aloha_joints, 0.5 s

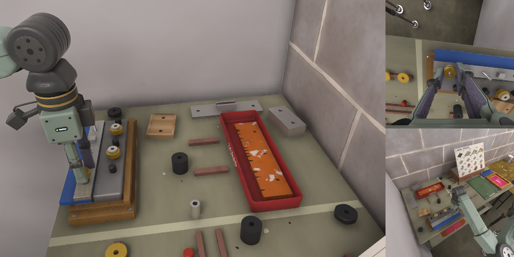R joints -51 100 74 110 75 101 167, 671 -41 82, 0 0 -100, 75 67 0, 26. Torso joints 618. Base. Camera 391 -442 484, 71 39 -59, 47 -88 -3
[-0.888, 1.748, 1.293, 1.914, 1.304, 1.766, 2.906, 0.21, 0.618, 0.000, 0.000, 0.000]

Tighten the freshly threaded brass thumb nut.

[-0.905, 1.809, 1.334, 1.915, 1.264, 1.704, 2.269, 0.34, 0.618, 0.000, 0.000, 0.000]
